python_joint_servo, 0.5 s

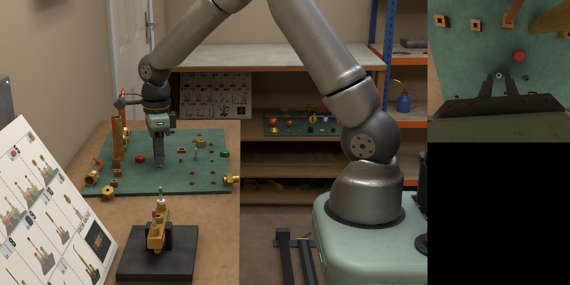R joints 27 30 1 103 -1 47 -41, 503 -224 35, 0 0 -100, 27 -96 0, 27. Torso joints 476. Base. Camera 291 1065 549, 5 -94 -35, -100 -5 -2
arm.servo_j([0.466, 0.527, 0.021, 1.794, -0.015, 0.815, -0.712])
arm.gripper.move(0.027)
torso.move(0.476)
base.move(0.000, 0.000, 0.000)

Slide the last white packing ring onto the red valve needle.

arm.servo_j([0.466, 0.547, 0.021, 1.801, -0.016, 0.787, -0.711])
